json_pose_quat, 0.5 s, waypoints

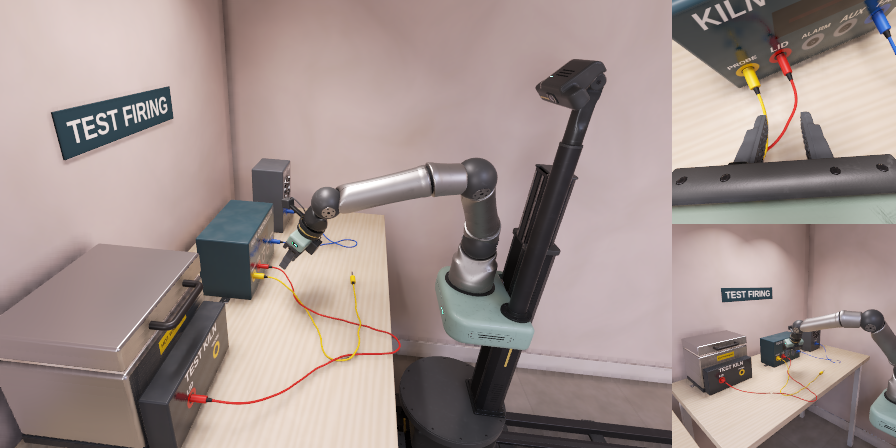R 614 262 110, 46 -17 -87, -32 -95 2, 35. Base. Camera 424 1134 658, 7 -90 -44, -99 -10 6
{"arm": {"position": [0.614, 0.262, 0.110], "rotation": [0.051, 0.956, -0.152, 0.247], "gripper": 0.035}, "base": [0.000, 0.000, 0.000]}

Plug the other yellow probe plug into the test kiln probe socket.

{"arm": {"position": [0.524, 0.205, 0.091], "rotation": [0.136, 0.865, -0.415, 0.248]}}
